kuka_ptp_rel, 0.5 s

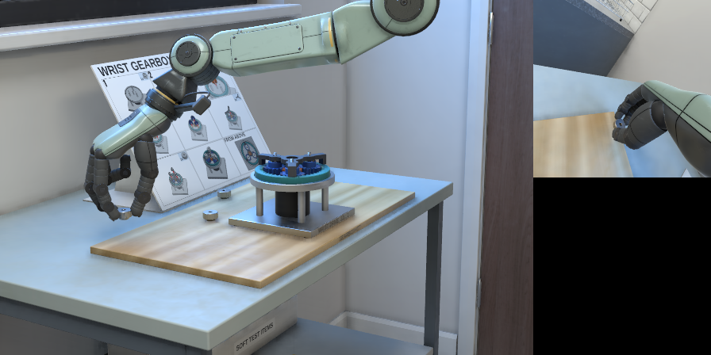R joints -28 27 54 22 -48 -38, 623 373 69, 1 2 -100, 57 82 2, 16, tips 20 39 148, 31 75 150, 7 74 150, -13 49 72. Torso joints 816. Camera -422 1288 451, 62 -75 -24, -78 -63 -2

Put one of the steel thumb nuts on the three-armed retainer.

PTP_REL {A1 -0.01, A2 -0.40, A3 1.41, A4 -0.35, A5 -0.91, A6 0.52}
GRIP(1.9)
SET_ring({ring_x 0.0, ring_y 1.0, ring_z -3.3})
SET_torso({t1 -2.0})
